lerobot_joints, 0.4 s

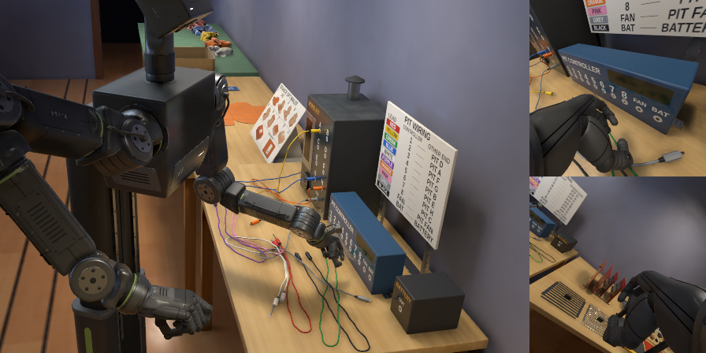R joints 29 127 -82 132 -126 -24 -158, 299 -401 345, 31 14 -94, 85 40 34, 13, tips 14 22 91, 14 58 91, 6 37 62, -9 34 56, -18 33 50. L joints -6 16 -10 96 -24 -70 121, 458 315 80, 52 -11 -85, -1 -99 12, 14, tips 14 -21 90, 14 -58 92, 5 -37 62, -8 -34 56, -18 -33 50. Torso joints 934. Base. Camera 607 -1106 994, -24 87 -42, 95 29 5
{"right_j1.pos": 28.6, "right_j2.pos": 126.7, "right_j3.pos": -81.6, "right_j4.pos": 131.7, "right_j5.pos": -126.0, "right_j6.pos": -24.5, "right_j7.pos": -157.8, "right_grip.pos": 16, "right_thumb_x.pos": 14.0, "right_thumb_y.pos": 21.5, "right_thumb_z.pos": 90.7, "right_index_x.pos": 14.4, "right_index_y.pos": 57.7, "right_index_z.pos": 91.5, "right_middle_x.pos": 5.6, "right_middle_y.pos": 37.0, "right_middle_z.pos": 62.0, "right_ring_x.pos": -8.5, "right_ring_y.pos": 34.0, "right_ring_z.pos": 55.6, "right_little_x.pos": -18.2, "right_little_y.pos": 32.9, "right_little_z.pos": 49.7, "left_j1.pos": -5.7, "left_j2.pos": 15.8, "left_j3.pos": -10.4, "left_j4.pos": 96.2, "left_j5.pos": -23.9, "left_j6.pos": -69.9, "left_j7.pos": 121.2, "left_grip.pos": 17, "left_thumb_x.pos": 14.4, "left_thumb_y.pos": -21.0, "left_thumb_z.pos": 90.4, "left_index_x.pos": 14.4, "left_index_y.pos": -57.9, "left_index_z.pos": 91.8, "left_middle_x.pos": 5.0, "left_middle_y.pos": -37.0, "left_middle_z.pos": 62.3, "left_ring_x.pos": -8.4, "left_ring_y.pos": -33.7, "left_ring_z.pos": 55.8, "left_little_x.pos": -17.6, "left_little_y.pos": -33.1, "left_little_z.pos": 50.2, "t1.pos": 933.7, "forward.pos": 0.0, "left.pos": 0.0, "turn_left.pos": 0.0}

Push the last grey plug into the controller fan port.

{"right_j1.pos": 28.6, "right_j2.pos": 126.7, "right_j3.pos": -81.5, "right_j4.pos": 131.7, "right_j5.pos": -126.0, "right_j6.pos": -24.4, "right_j7.pos": -157.8, "right_grip.pos": 16, "right_thumb_x.pos": 14.1, "right_thumb_y.pos": 22.0, "right_thumb_z.pos": 90.7, "right_index_x.pos": 14.1, "right_index_y.pos": 57.2, "right_index_z.pos": 91.4, "right_middle_x.pos": 5.6, "right_middle_y.pos": 36.8, "right_middle_z.pos": 61.5, "right_ring_x.pos": -8.5, "right_ring_y.pos": 34.0, "right_ring_z.pos": 55.7, "right_little_x.pos": -17.9, "right_little_y.pos": 33.0, "right_little_z.pos": 49.0, "left_j1.pos": -0.9, "left_j2.pos": 12.7, "left_j3.pos": -15.7, "left_j4.pos": 87.0, "left_j5.pos": -32.9, "left_j6.pos": -67.1, "left_j7.pos": 123.1, "left_grip.pos": 17, "left_thumb_x.pos": 14.4, "left_thumb_y.pos": -21.2, "left_thumb_z.pos": 90.4, "left_index_x.pos": 14.4, "left_index_y.pos": -57.9, "left_index_z.pos": 91.8, "left_middle_x.pos": 5.0, "left_middle_y.pos": -36.9, "left_middle_z.pos": 63.1, "left_ring_x.pos": -8.4, "left_ring_y.pos": -33.7, "left_ring_z.pos": 55.8, "left_little_x.pos": -17.4, "left_little_y.pos": -33.1, "left_little_z.pos": 50.3, "t1.pos": 933.7, "forward.pos": 0.0, "left.pos": -0.1, "turn_left.pos": 0.0}
